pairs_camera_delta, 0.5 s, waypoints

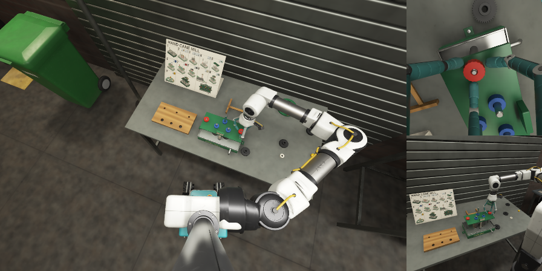R 223 -24 1058, 0 36 93, -94 32 -12, 37, tips 0 -24 199, 21 13 199, -22 12 199. Base. Camera 1147, 0 -36 -93

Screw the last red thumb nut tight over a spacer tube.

position x=+0 y=+0 z=+0 rotation rx=+0.0 ry=-26.3 rz=-68.0 grip=+3 thumb thumb_x=+0 thumb_y=-2 thumb_z=+0 index index_x=+1 index_y=+1 index_z=+0 middle middle_x=+0 middle_y=+1 middle_z=+0 | base forward=+0 left=+0 turn_left=+0.0
